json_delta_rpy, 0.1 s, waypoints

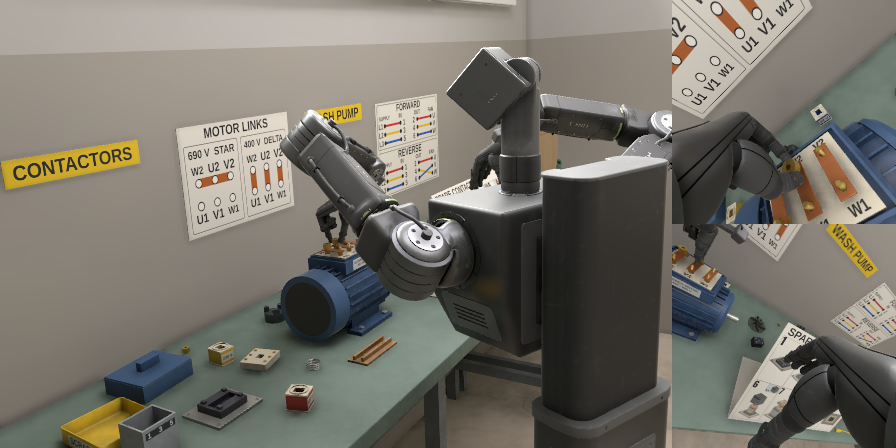R 381 -267 302, 0 0 -100, 100 0 0, 81, tips 13 -10 103, 18 89 104, 3 90 105, -11 90 102, -24 88 86. L 593 20 201, 0 0 -100, -90 -44 0, 6, tips 15 -27 104, 13 -51 105, 6 -38 53, -9 -36 47, -18 -35 43. Base. Camera -686 822 599, 82 -52 -23, -55 -84 -7

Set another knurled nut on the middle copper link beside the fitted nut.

{"right": {"position": {"x": 0.7, "y": 0.8, "z": -0.1}, "rotation": {"roll": -0.1, "pitch": 0.0, "yaw": 0.0}}, "left": {"position": {"x": 0.4, "y": 0.0, "z": -0.7}, "rotation": {"roll": -0.2, "pitch": -0.4, "yaw": -31.5}, "grip": 0.00, "thumb": {"thumb_x": 2.5, "thumb_y": -13.1, "thumb_z": -4.2}, "index": {"index_x": 2.0, "index_y": 12.7, "index_z": -4.2}, "middle": {"middle_x": 0.0, "middle_y": 0.0, "middle_z": -0.1}, "ring": {"ring_x": -0.4, "ring_y": -0.4, "ring_z": 0.0}, "little": {"little_x": 0.3, "little_y": 0.0, "little_z": 0.0}}, "base": {"forward": 0.0, "left": 0.9, "turn_left": 0.0}}
